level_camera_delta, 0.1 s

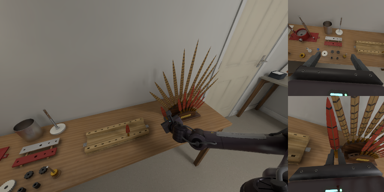R 149 526 486, -10 46 88, 86 -41 31, 11. L -507 318 84, -24 70 67, 94 0 34, 100. Base. Head -20 35. Camera 645, 0 58 81, 100 0 0

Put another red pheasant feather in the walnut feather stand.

R548498522502501494496 L500500500 B500500500
